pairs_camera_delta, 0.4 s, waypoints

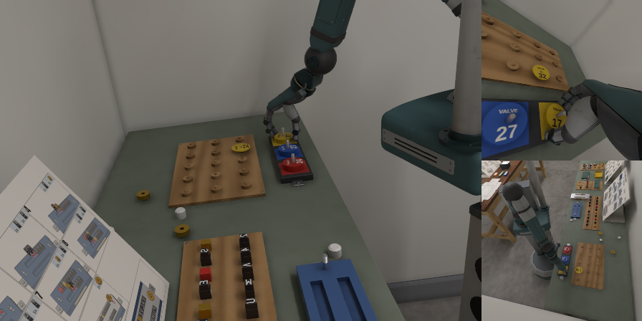R 114 -70 1239, 11 90 43, -78 -18 60, 55, tips 15 11 124, 22 82 126, 4 82 125. Base. Camera 508, -11 -90 -42

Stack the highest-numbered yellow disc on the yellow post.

position x=-28 y=-30 z=-20 rotation rx=-0.2 ry=-1.8 rz=-0.8 grip=-1 thumb thumb_x=+0 thumb_y=+0 thumb_z=+0 index index_x=+0 index_y=+0 index_z=+0 middle middle_x=+0 middle_y=+0 middle_z=+0
